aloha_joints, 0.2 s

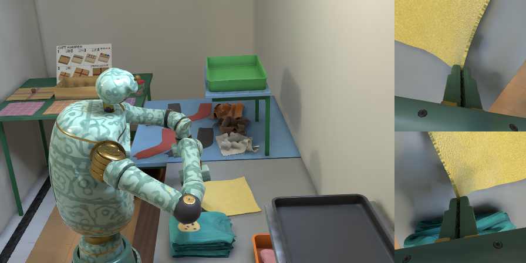R joints 77 40 -68 130 121 -133 42, 406 -143 92, 11 1 -99, 99 0 11, 3. L joints 77 31 -70 127 123 -137 50, 403 104 88, 10 0 -99, -99 0 -10, 2. Torso joints 245. Base. Camera 217 -1658 1027, 12 91 -40, 99 -15 -5
[1.347, 0.547, -1.219, 2.219, 2.140, -2.400, 0.881, 0.02, 1.346, 0.691, -1.189, 2.272, 2.119, -2.322, 0.739, 0.02, 0.245, 0.000, 0.000, 0.000]

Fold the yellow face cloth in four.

[1.335, 0.557, -1.242, 2.262, 2.193, -2.390, 0.930, 0.00, 1.351, 0.700, -1.235, 2.328, 2.154, -2.296, 0.805, 0.00, 0.247, 0.000, 0.000, 0.000]
